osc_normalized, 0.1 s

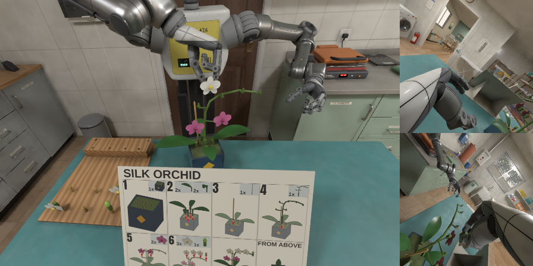R 514 17 358, 23 8 -97, -1 100 8, 0, tips 17 40 135, 18 63 136, 7 48 68, -11 47 60. L 423 353 200, 34 -90 -26, -93 -36 0, 61, tips 12 -12 134, 25 -90 135, 6 -89 135, -11 -44 71. Base. Camera 1025 -40 593, -78 4 -63, 8 100 -5

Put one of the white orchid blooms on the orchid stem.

[-0.012, 0.055, -0.007, 0.012, -0.009, 0.017, 0.99, 0.000, 0.000, 0.000, 0.000, 0.000, 0.000, 0.000, 0.000, 0.000, 0.000, 0.000, 0.000, 0.000, 0.000, 0.000, 0.000, 0.000, 0.000, -0.18, 0.000, 0.000, 0.000, 0.000, 0.000, 0.000, 0.000, 0.000, 0.000, 0.000, 0.000, 0.000, 0.000, 0.000, 0.000]
